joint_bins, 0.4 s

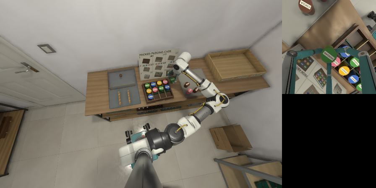R joints 83 81 -68 111 91 -100 -70, 493 -498 130, 1 -1 -100, -17 99 -1, 43, tips 0 -29 198, 24 14 199, -24 14 199. Torso joints 298. Base. Camera 99 -31 979, 38 -12 -92, -32 -95 -1

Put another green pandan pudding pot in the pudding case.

125 127 134 178 139 129 189 42 128 128 128 128 128 128 128 128 128 128 128 128 128
